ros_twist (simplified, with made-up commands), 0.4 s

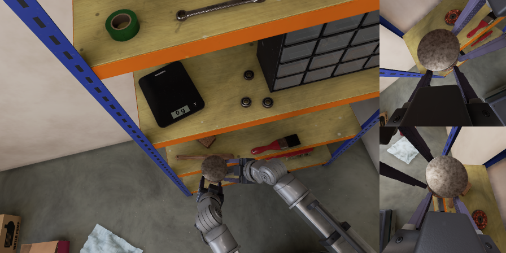R 600 269 242, 29 53 -80, 96 -15 25, 52. L 564 333 242, 60 -4 -80, -39 -89 -25, 52. Camera 341 282 1242, 41 10 -91, -9 -99 -15

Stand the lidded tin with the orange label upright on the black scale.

right_twist: {linear: {x: -0.005, y: 0.015, z: 0.099}, angular: {x: -0.01, y: 0.04, z: 0.09}}
right_gripper: {position: 0.049}
left_twist: {linear: {x: 0.001, y: 0.000, z: 0.099}, angular: {x: 0.00, y: 0.01, z: 0.00}}
left_gripper: {position: 0.049}
